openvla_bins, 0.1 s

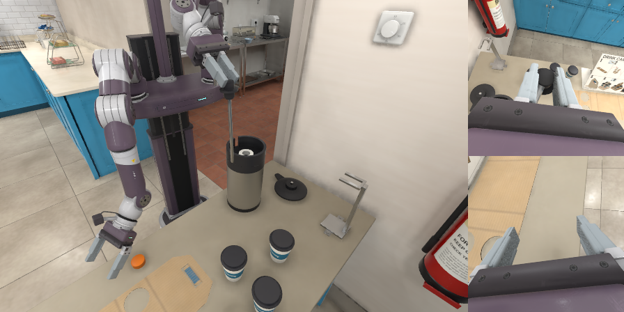R -397 329 674, -40 89 -21, -87 -29 40, 94. L -15 -192 558, 54 82 -17, -75 38 -54, 27. Base. Camera 733, 1 -82 -58

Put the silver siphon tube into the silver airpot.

128 126 129 127 128 128 255 129 126 130 128 128 128 46 113 138 135
